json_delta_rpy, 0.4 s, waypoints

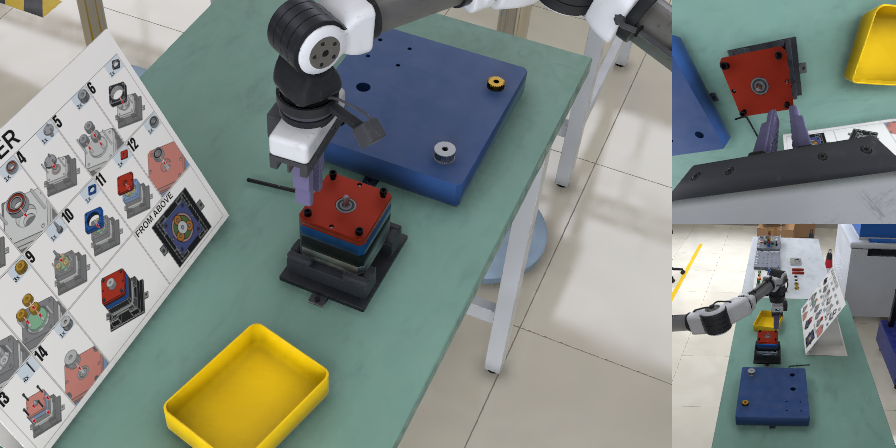R 739 284 143, 0 1 -100, -23 97 1, 17. Camera 203 979 1024, 39 -55 -73, -81 -59 1

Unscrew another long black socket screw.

{"arm": {"position": {"x": -0.5, "y": 4.9, "z": -17.8}, "rotation": {"roll": -0.1, "pitch": 0.2, "yaw": -51.4}}}
